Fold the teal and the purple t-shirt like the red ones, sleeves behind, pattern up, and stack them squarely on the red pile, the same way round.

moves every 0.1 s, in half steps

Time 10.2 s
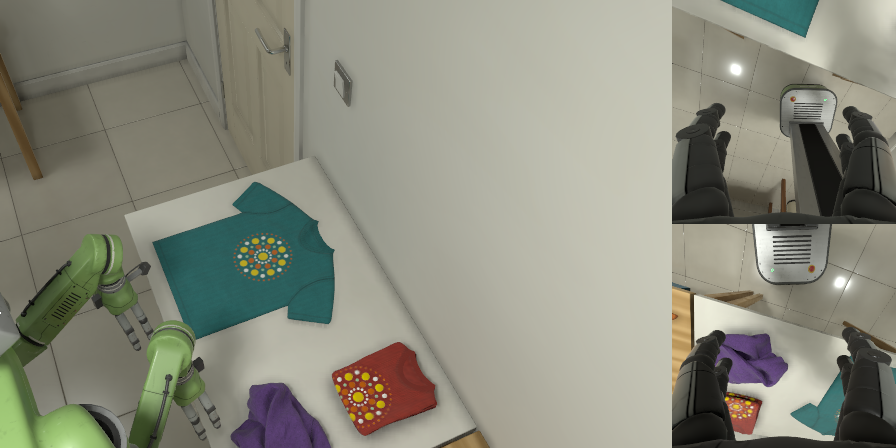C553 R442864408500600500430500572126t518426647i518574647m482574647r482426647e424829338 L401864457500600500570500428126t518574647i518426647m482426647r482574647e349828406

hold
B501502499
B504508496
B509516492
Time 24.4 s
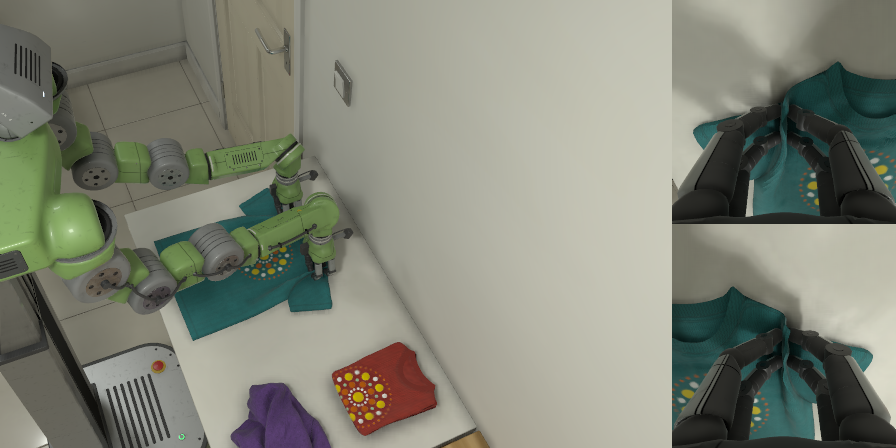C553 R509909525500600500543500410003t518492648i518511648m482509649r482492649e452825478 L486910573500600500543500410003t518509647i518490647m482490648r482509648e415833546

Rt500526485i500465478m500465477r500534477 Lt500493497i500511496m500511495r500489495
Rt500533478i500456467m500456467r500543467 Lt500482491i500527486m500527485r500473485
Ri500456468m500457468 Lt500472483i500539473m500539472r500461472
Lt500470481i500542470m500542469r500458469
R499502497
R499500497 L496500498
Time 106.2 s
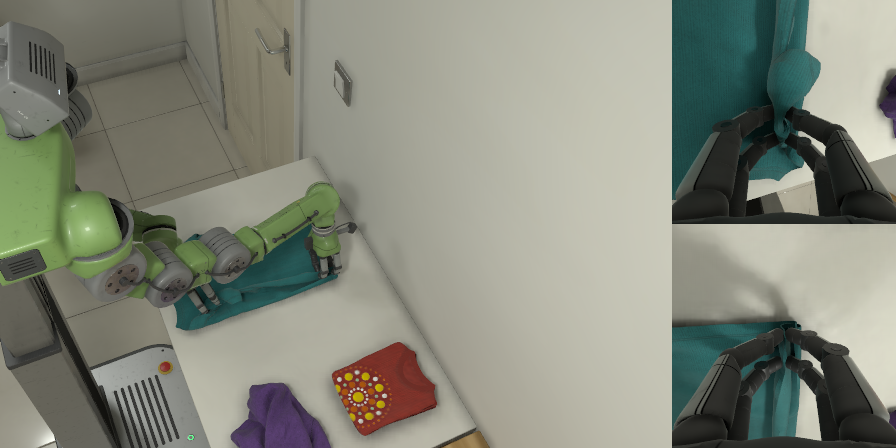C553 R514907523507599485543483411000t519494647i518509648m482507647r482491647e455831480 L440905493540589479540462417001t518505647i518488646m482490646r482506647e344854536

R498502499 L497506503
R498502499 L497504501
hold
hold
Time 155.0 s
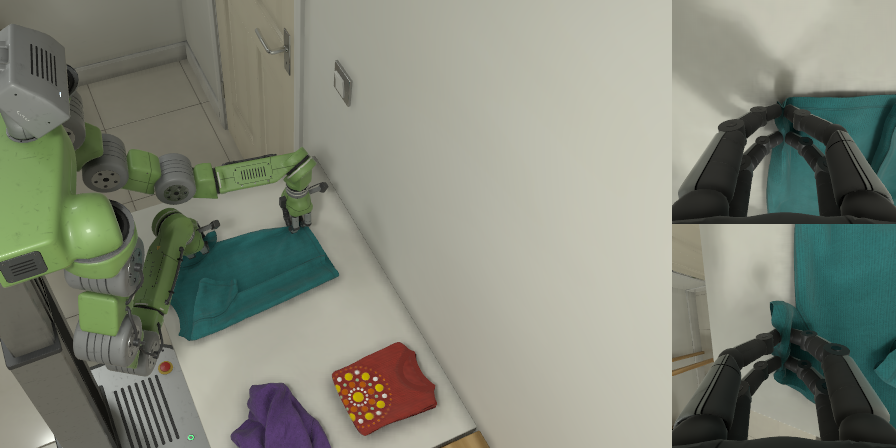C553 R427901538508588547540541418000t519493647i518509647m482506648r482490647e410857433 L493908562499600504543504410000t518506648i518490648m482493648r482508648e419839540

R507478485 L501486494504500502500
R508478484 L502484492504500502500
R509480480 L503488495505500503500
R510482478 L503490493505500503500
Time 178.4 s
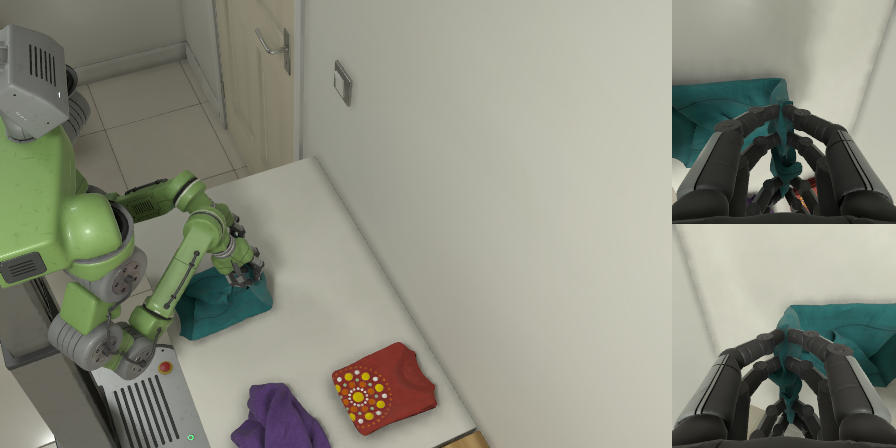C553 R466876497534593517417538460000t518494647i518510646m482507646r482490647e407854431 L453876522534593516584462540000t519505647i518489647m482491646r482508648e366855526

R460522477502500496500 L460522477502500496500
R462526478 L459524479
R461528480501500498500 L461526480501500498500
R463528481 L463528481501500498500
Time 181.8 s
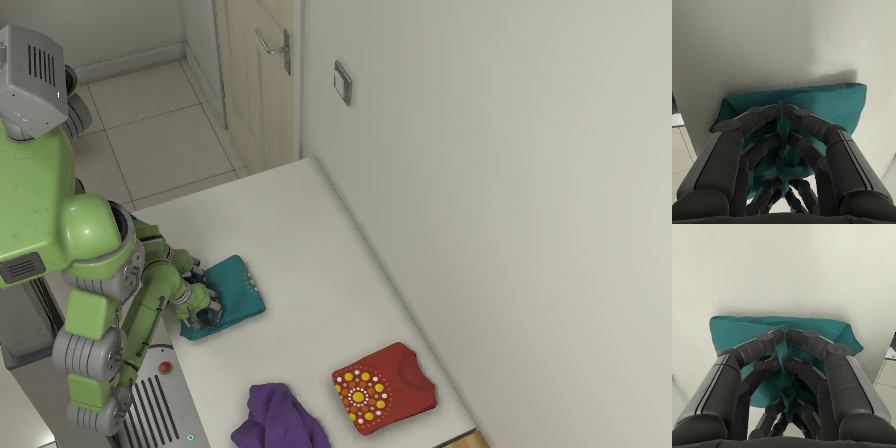C553 R442904484534593516417538460000t518494647i518510646m482507646r482490647e401851399 L429904509534593516583462540000t519505647i518489647m482491646r482508648e344855542

Rt500490498i500505498m500508499r500495498 Lt500511498i500496498m500494498r500506497
Rt500483500i500514501m500517501r500486500 Lt500518500i500487500m500485501r500515499
Rt500482501i500518502m500519502r500484501 Lt500518501i500483501m500483501r500517500
Rt500490501i500512502 Lt500511501i500487502m500487502r500514501
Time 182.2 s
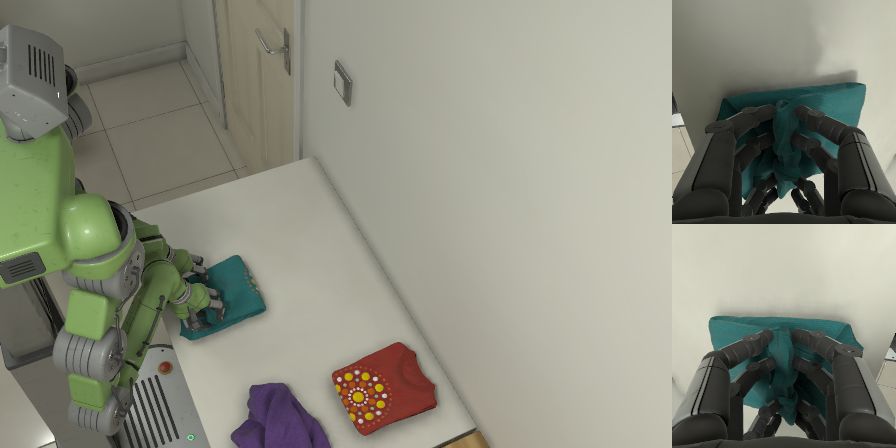C553 R442904484534593516417538460026t518478646i518520646m482520646r482480646e401851400 L429904509534593516583462540026t519522646i518480646m482480646r482520646e344855542

Rm500505500r500496500 Lt500503500i500495500m500496500r500505500
Rt500501500m500500501 Lt500499500
R498500499499500502500t500502499i500496499m500495499r500504499 L500500500501500503500i500501500r500498500
R498500499498500504500t500506499i500490498m500490498r500509498 L500500500498500504500m500501500
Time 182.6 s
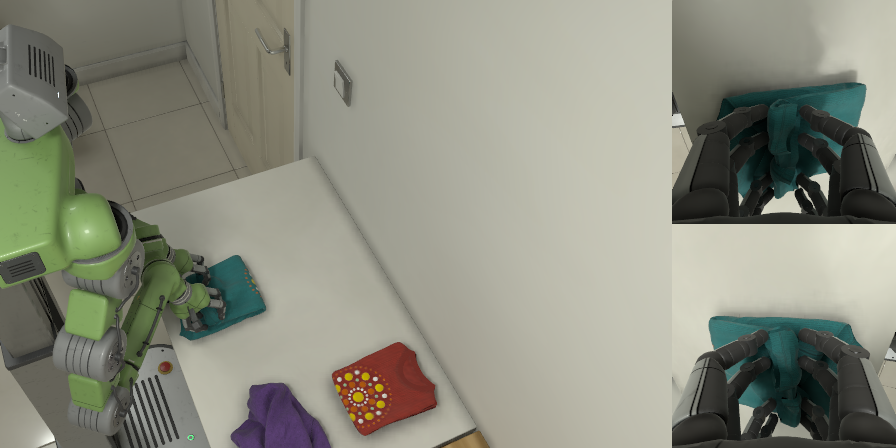C553 R442904484534593516417537460032t518476646i518524646m482524647r482476646e401851400 L429904509533593516584463540033t519524646i518475646m482475646r482525646e345855542

R498500499497500507500t500508498i500486496m500487496r500513497 L498500499497500507500r500499500
R498500499494500513500i500490497m500491497r500509498 L496500500495500511500t500495499i500506499m500506499r500494499
R496500500493500515500t500503500i500496500m500496500r500504500 L496500498493500515500t500492498i500510497m500510497r500490497
R495500497493500515500i500501501m500501501r500500501 L496500498492500516500t500494498i500508498m500508498r500492498
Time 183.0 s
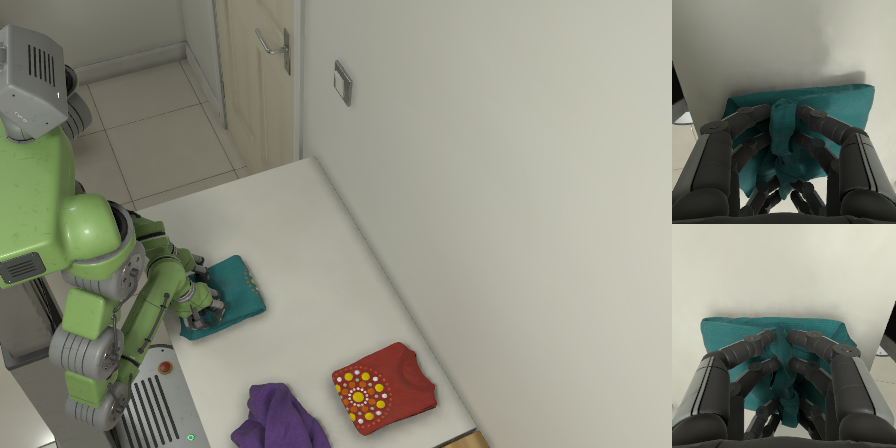C553 R441904484526596513414529458013t518483645i518512643m482513644r482487644e399852403 L428904508527596513586470542023t519520646i518480645m482480645r482519645e346856539

R495500497493500515500t500499501i500502502m500502502r500498502 L495500497493500515500t500497500i500503500r500497500
R495500497493500515500t500500501i500502501 L493500497494500513500t500500501m500500501r500501501
R493500497494500513500t500500501i500502501 L493500497494500513500i500498501m500498501r500502501
R491500496495500511500m500501501r500499501 L493500497495500511500i500499501r500501501
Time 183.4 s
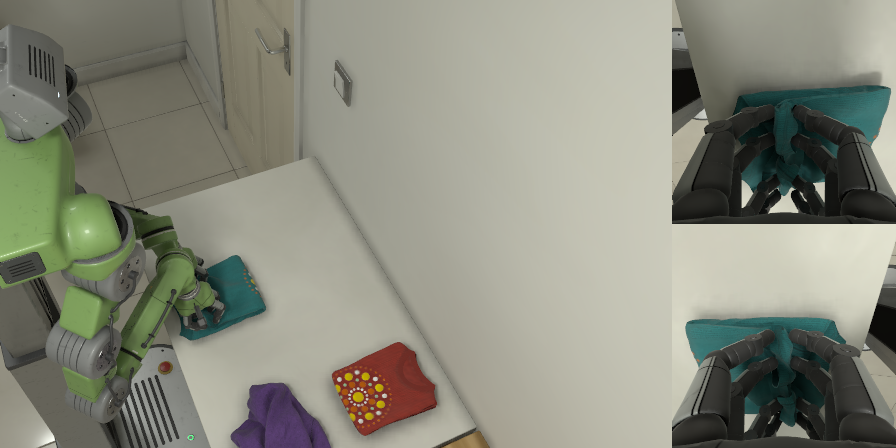C553 R439904483517598509412519457015t518483646i518514645m482515646r482485646e398853408 L426904508517598508588481543019t519518646i518483645m482483645r482517645e348856536

R491500496496500509500 L492500494496500509500m500499501r500501501
R491500496495500506500 L489502495496500509500m500499501r500501501
R489502495495500506500i500500501 L489502495497500507500i500499500
R487502494497500507500 L487500494497500507500
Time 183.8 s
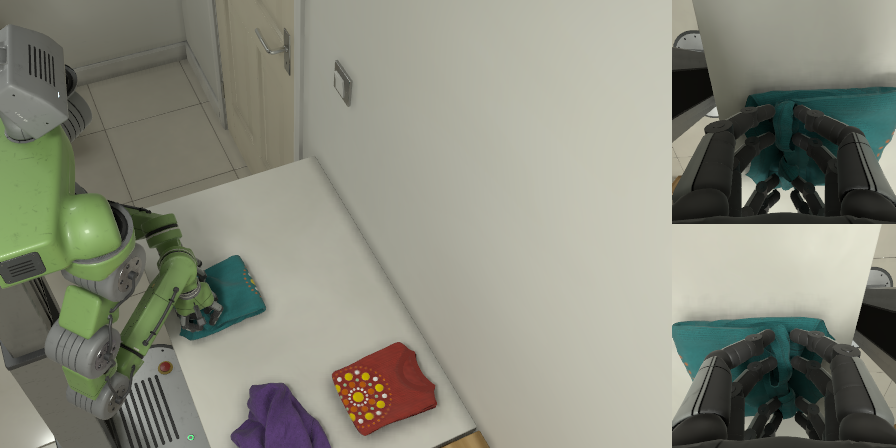C553 R437904482511599505411512457016t518483646i518515646m482516646r482484646e398853410 L424905507511599505589488543020t519518646i518482646m482482646r482518646e349857535

R487500494497500507500 L485500493497500505500
R485500493497500507500 L485500493497500505500
R484502492497500505500 L485500493497500505500
R484502491497500505500 L485500493497500505500r500501500
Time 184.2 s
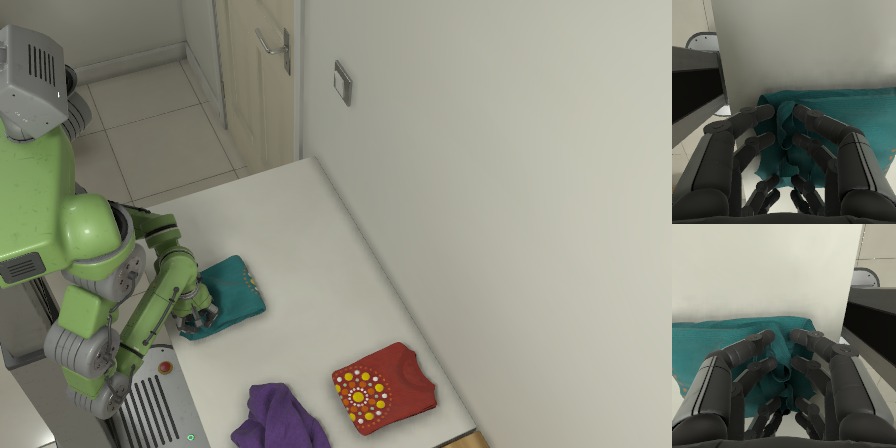C553 R434905480506600503410507457016t518483646i518515646m482516646r482484646e398853409 L421905505506600504590493543021t519518646i518481646m482482646r482518646e349856535

R484500491497500505500 L484502492497500505500
R482500492497500505500 L483502490496500505500
R480500491498500504500 L481502489496500505500
R481502489498500504500 L480500491498500504500
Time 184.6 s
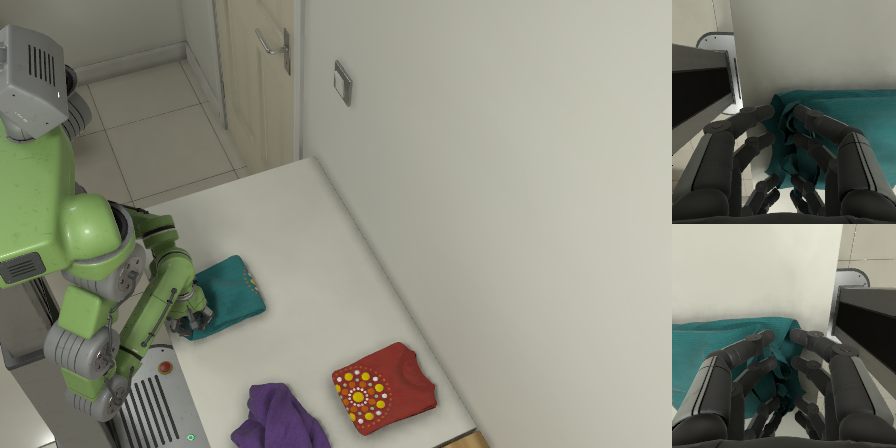C553 R430905478503600502410503456016t518483646i518515646m482516646r482484646e398852408 L417905503503600501590497543021t519518646i518481646m482482646r482519646e348856536

R481502489498500504500 L478500490498500504500
R478500490498500504500 L478502490498500504500
R476500489 L479502488
R477502487499500502500 L479500488499500502500
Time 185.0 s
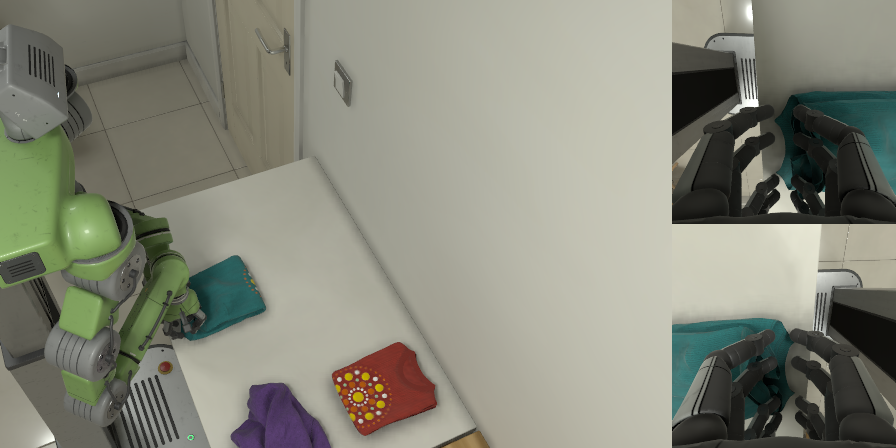C553 R426905476501600501410501457016t518483646i518515646m482516646r482484646e398851404 L413906501501600500590499543021t519518646i518481646m482482646r482519646e346855538

R481502489 L481500489
R487500494t500495500i500508500m500506500r500494500 L485500493
R493500497t500493500i500509500m500508500r500492500 L491502496
R496500498i500508500 Lt500506501i500495501m500494501r500505501
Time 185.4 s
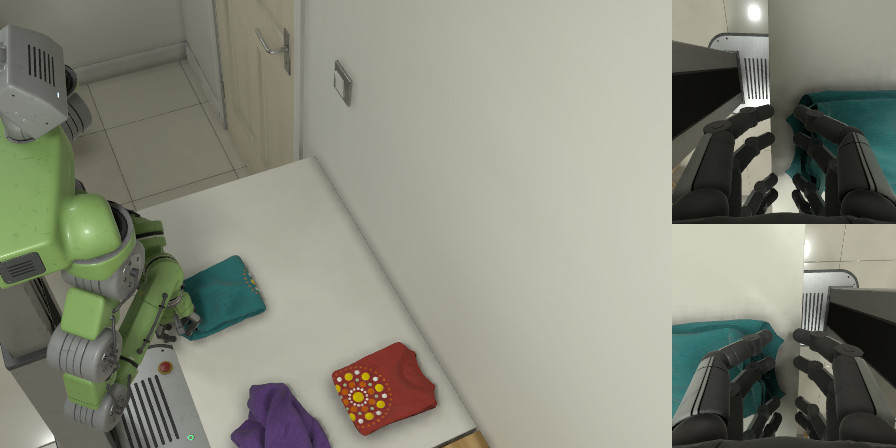C553 R423905474500600500410500456025t518479646i518520646m482520646r482480646e399850401 L410906499500600500590500543021t519518646i518481646m482482646r482519646e346855540

hold
Lr500504500
Li500498500m500498500
hold
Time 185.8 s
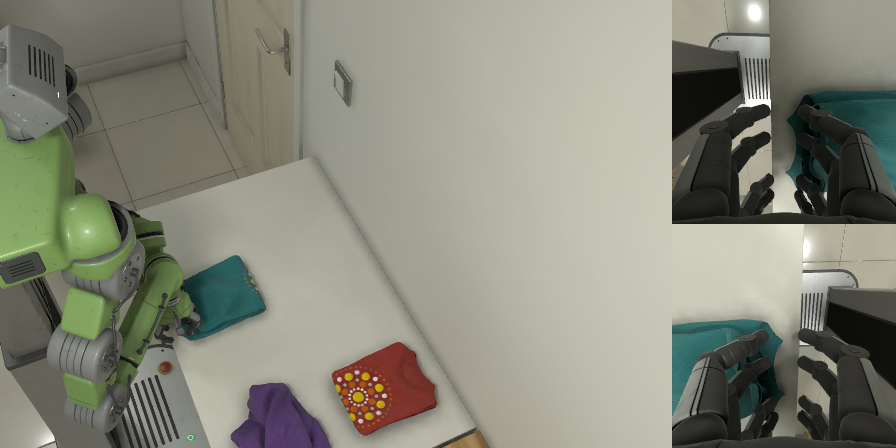C553 R423905474500600500410500456032t518476646i518524646m482524646r482476646e399850401 L410906499500600500590500543031t519523647i518476647m482476647r482524647e346855540

R498496499 L498494499
R496488498 L496488498
R493476497 L491476496
R489464495 L487464494
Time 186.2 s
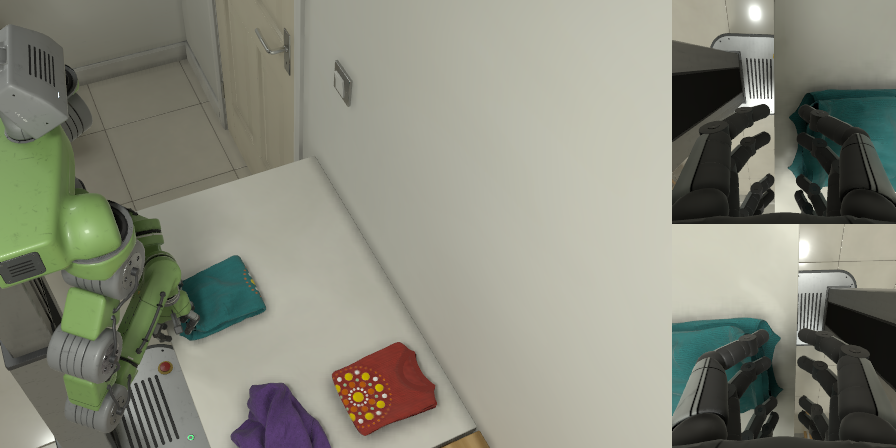C553 R422902474500600500410500456032t518476646i518524646m482524646r482476646e400849401 L408902498500600500590500543031t519523647i518476647m482476647r482524647e346855541

R491460496 L491460496
R495462496 L495462502
R507466494 L499466511
R515470491 L502470521
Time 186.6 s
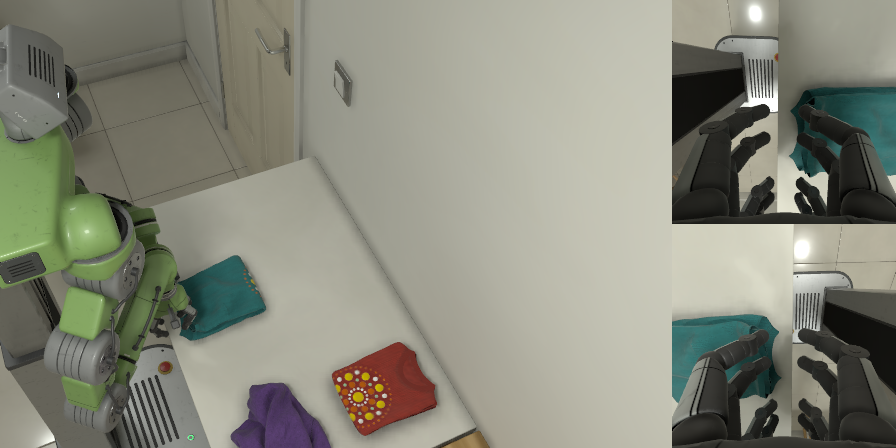C553 R422894472500600501410500456032t518476646i518524646m482524646r482476646e400848400 L408894500500600500590500543031t519523647i518476647m482476647r482524647e346853541

R524474487501500498500 L505474531501500498500
R533476482 L508476541502500496500
R545478479500500496500 L509478553503500497500
R555480477501500494500 L513480563504500495500e474492475
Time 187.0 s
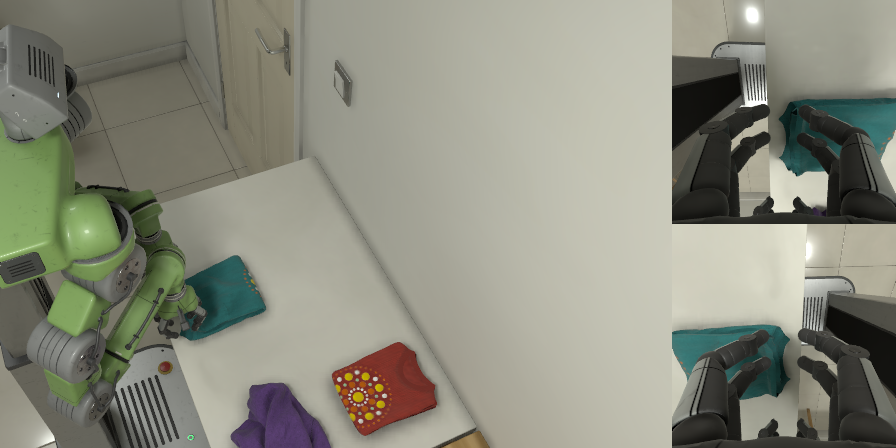C553 R430889468502600501410503456032t518476646i518524646m482524646r482476646e393845402 L409889509502600501590497543031t519523647i518476647m482476647r482524647e341850538

R565484475503500495500 L519484573503500495500
R573488472503500495500 L522488581503500495500
R574492473501500494500 L525490580504500495500
R571494475501500494500 L525494575504500495500
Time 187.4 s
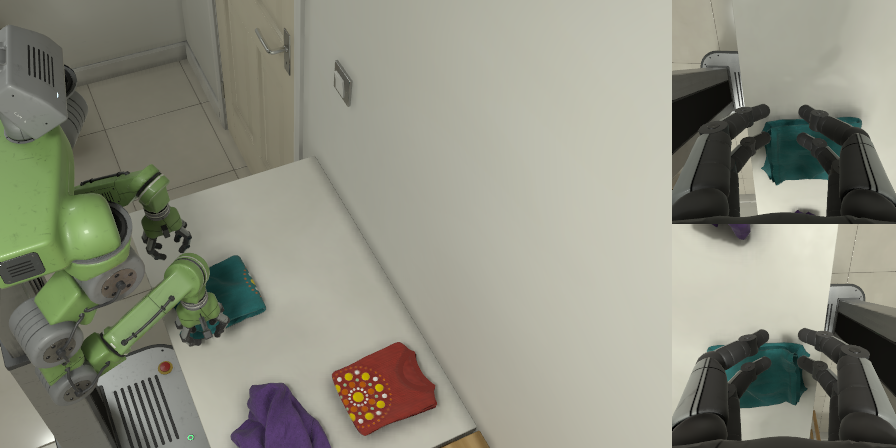C553 R444887463505600503410506456032t518476646i518524646m482524646r482476646e383845414 L414887525506600502590494543031t519523647i518476647m482476647r482524647e338849528

R557496482501500494500 L522498558504500495500
R538498489 L515500540
R520500494 L508500521
hold
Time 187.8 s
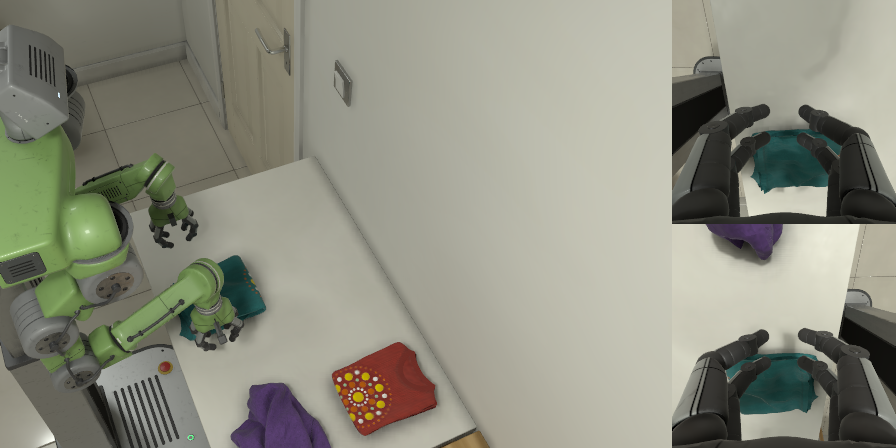C553 R452886461507600504410508456032t518476646i518524646m482524646r482476646e384846421 L417887533508600503590492543031t519523647i518476647m482476647r482524647e340849523

hold
hold
hold
hold
R501500503
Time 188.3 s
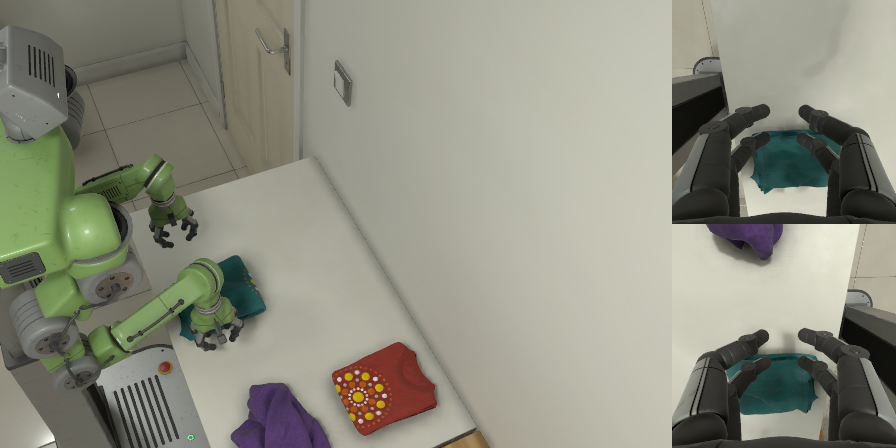C553 R452886461508600504410508456032t518476646i518524646m482524646r482476646e384846421 L417887533508600504590491543031t519523647i518476647m482476647r482524647e340849523

hold
hold
R501500503t500499500i500501500m500501500r500499500 L504500500t500501500i500499500
R505500509 L511500501m500499500r500501500
